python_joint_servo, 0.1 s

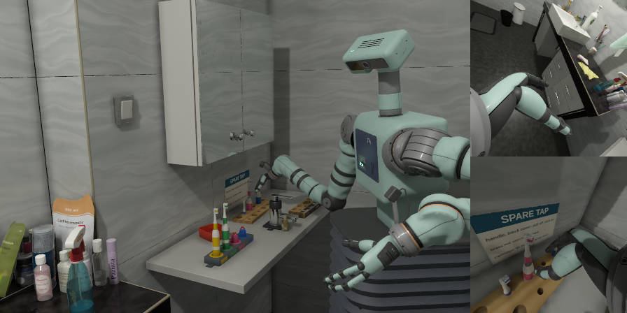R joints 12 15 56 100 23 -78 76, 365 -658 874, 59 -4 -81, -6 -100 0, 22, tips 13 15 104, 13 63 105, 5 37 62. L joints -58 56 49 132 98 -38 96, 295 456 1034, 64 -68 -37, -52 -73 45, 81, tips 13 10 103, 18 -89 104, 3 -89 105. Torso joints 275. Base. Camera 510 1225 1401, -3 -98 -19, -100 3 -3
right.servo_j([0.204, 0.268, 0.978, 1.741, 0.403, -1.360, 1.322])
right.gripper.move(0.022)
right.move_thumb(0.013, 0.015, 0.104)
right.move_index(0.013, 0.063, 0.105)
right.move_middle(0.005, 0.037, 0.062)
left.servo_j([-1.006, 0.980, 0.849, 2.297, 1.702, -0.665, 1.668])
left.gripper.move(0.081)
left.move_thumb(0.013, 0.010, 0.103)
left.move_index(0.018, -0.089, 0.104)
left.move_middle(0.003, -0.089, 0.105)
torso.move(0.275)
base.move(0.000, 0.000, 0.000)

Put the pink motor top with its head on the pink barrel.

right.servo_j([0.140, 0.350, 0.964, 1.663, 0.609, -1.301, 1.158])
right.move_middle(0.005, 0.036, 0.061)
left.servo_j([-1.006, 0.980, 0.849, 2.297, 1.701, -0.665, 1.670])
